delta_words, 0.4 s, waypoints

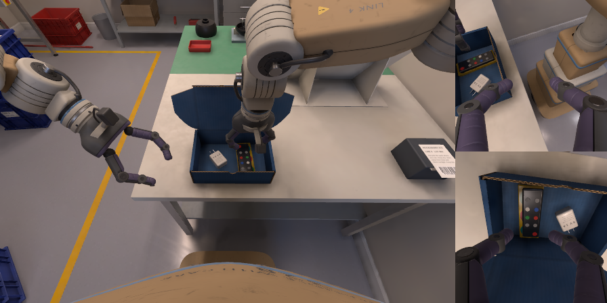R 57 416 318, 0 99 16, -100 1 -7, 47, tips 0 -32 146, 0 31 147. L -150 354 210, 70 67 -25, -34 0 -94, 49, tips 0 33 146, 0 -33 147. Base. Head 0 54. Camera 1341, 0 82 58, 100 0 0

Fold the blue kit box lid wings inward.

R right 31 up 7 away 6 tipaway 1 cw 13 tipleft 13 close 11t500505500i500494500 L left 7 down 1 away 29 ccw 5 tipright 4 close 11t500494500i500505500 B500500500 E499500
